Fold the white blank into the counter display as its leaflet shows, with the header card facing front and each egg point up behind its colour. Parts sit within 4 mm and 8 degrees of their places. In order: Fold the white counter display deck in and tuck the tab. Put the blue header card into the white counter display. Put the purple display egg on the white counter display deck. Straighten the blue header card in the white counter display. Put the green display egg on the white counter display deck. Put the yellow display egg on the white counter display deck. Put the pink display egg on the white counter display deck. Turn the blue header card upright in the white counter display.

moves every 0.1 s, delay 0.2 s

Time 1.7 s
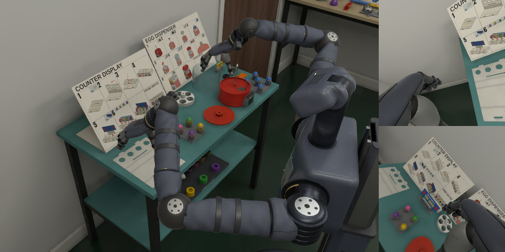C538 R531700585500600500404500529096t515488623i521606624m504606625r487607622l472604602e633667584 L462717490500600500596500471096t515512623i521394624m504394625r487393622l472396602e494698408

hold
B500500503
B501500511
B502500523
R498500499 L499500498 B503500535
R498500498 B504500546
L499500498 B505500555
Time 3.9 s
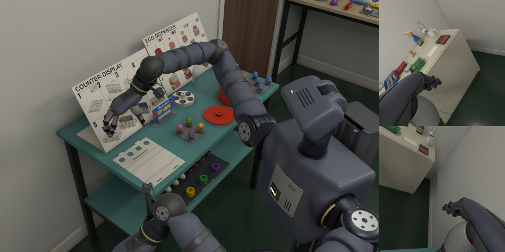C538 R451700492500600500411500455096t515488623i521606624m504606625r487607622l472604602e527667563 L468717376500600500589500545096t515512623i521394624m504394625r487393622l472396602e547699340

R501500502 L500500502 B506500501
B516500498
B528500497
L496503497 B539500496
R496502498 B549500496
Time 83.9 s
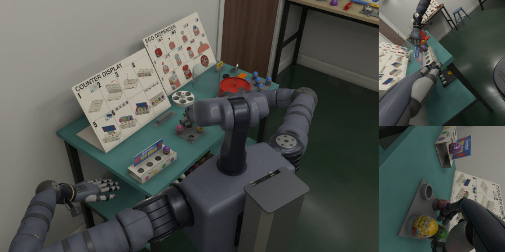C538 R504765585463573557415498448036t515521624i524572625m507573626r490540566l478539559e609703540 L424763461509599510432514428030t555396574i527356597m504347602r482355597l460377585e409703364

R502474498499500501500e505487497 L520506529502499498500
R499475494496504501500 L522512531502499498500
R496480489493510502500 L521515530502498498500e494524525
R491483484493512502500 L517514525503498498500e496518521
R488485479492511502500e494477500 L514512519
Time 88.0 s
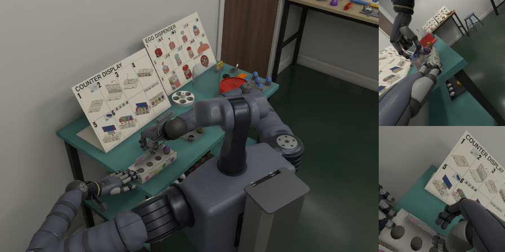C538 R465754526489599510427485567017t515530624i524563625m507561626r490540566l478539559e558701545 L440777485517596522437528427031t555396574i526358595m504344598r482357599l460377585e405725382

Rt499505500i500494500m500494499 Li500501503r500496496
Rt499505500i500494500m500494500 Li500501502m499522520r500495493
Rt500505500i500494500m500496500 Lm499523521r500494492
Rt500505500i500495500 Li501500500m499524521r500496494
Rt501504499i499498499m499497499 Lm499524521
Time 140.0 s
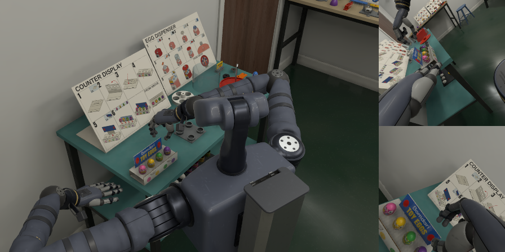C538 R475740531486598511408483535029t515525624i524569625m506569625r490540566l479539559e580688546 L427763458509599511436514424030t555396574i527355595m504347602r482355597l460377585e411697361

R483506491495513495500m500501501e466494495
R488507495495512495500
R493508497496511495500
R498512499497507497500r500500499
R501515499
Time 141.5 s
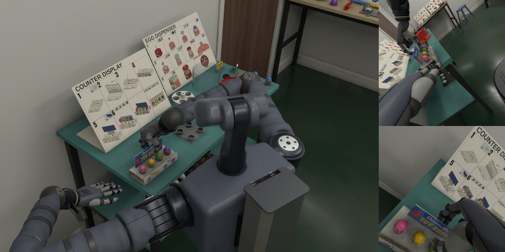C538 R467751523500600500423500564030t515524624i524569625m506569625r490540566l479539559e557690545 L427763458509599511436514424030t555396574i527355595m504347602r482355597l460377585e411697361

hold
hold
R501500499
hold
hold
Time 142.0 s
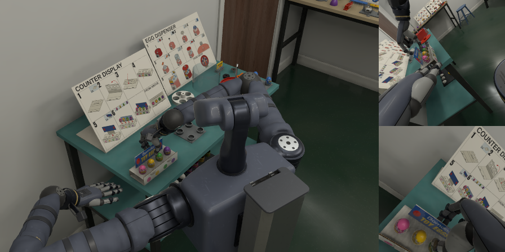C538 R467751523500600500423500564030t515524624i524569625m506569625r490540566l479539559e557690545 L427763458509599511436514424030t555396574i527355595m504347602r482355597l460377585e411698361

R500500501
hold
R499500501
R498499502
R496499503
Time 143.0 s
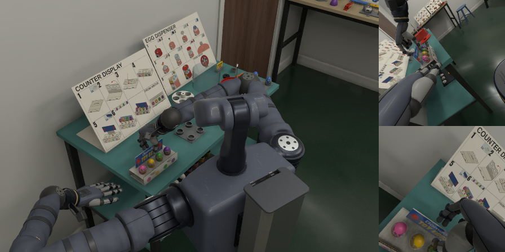C538 R465751524500600500423500564030t515524624i524569625m506569625r490540566l479539559e557690544 L427763458509599511436514424030t555396574i527355595m504347602r482355597l460377585e411698361

R499493501t500495500i500505500m500505500
R498486502t500487500i500513500m500513500e499489498
R498479501t500479500i500520500m500521500
R501477500t500480500i500519500m500520500
R505481502502495502500
R510488505505490504500
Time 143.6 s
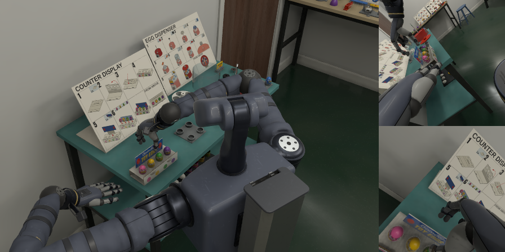C538 R465743525500600500423500564069t515505624i524589625m506589626r490540566l479539559e557686544 L427763457509599511436514424030t555396574i527355595m504347602r482355597l460377585e411697361

R516493509506486505500i500502500
R521495511506485506500
R523498511506484506500
R524499511506484506500e547507501
R524500511505484506500e547507498
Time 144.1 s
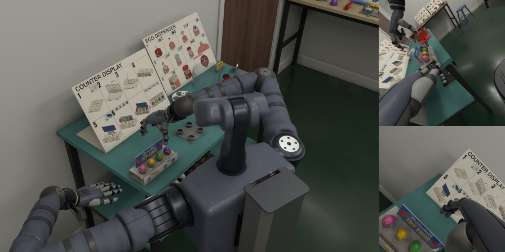C538 R472739529491599508412488545080t515499624i524594625m506594626r490540566l479539559e570686546 L427763458509599511436514424030t555396574i527355595m504347602r482355597l460377585e411697361

R524501511505485506500e544508495
R524502511506485506500e545508493
R524502511506484506500e541506490
R524503512506484506500
R523503512506485506500
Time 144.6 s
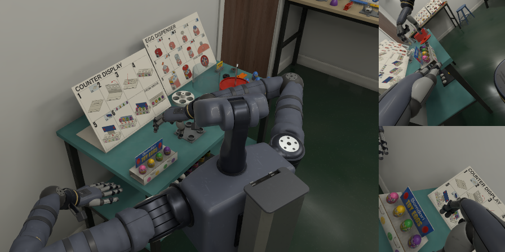C538 R486740536475596515404473512080t515499624i524595625m506594626r490540566l479539559e599691543 L427763458509599511436514424030t555396574i527355595m504347602r482355597l460377585e411697361

R521503510505486506500
R518502509505487505500
R514502507505487505500
R510502506505488504500
R505501503503493503500
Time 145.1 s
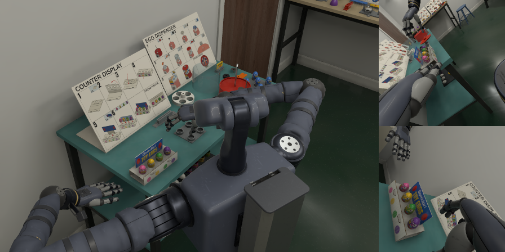C538 R496741541460590516409463484080t515499624i524595625m506594626r490540566l479539559e615692537 L427763458509599511436514424030t555396574i527355595m504347602r482355597l460377585e411697361

hold
hold
hold
hold
hold
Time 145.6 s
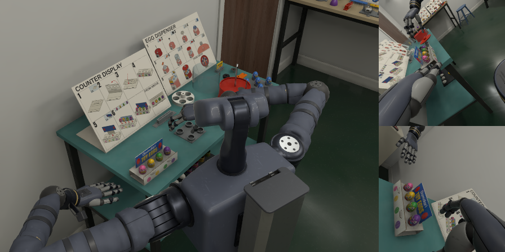C538 R497741542457589515411461477080t515499624i524595625m506594626r490540566l479539559e617693536 L427763458509599511436514424030t555396574i527355595m504347602r482355597l460377585e411697361

hold
hold
hold
hold
hold
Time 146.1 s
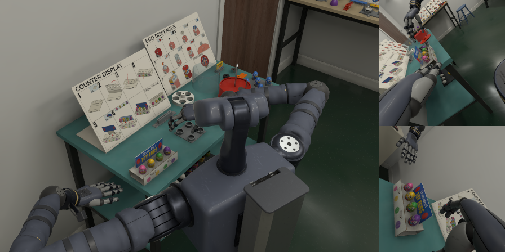C538 R497741542457589515411461477080t515499624i524595625m506594626r490540566l479539559e617693536 L427763458509599511436514424030t555396574i527355595m504347602r482355597l460377585e411697361

hold
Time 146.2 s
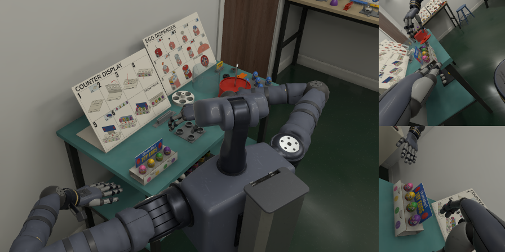C538 R497741542457589515411461477080t515499624i524595625m506594626r490540566l479539559e617693536 L427763458509599511436514424030t555396574i527355595m504347602r482355597l460377585e411697361

hold
hold
hold
hold
hold
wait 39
done
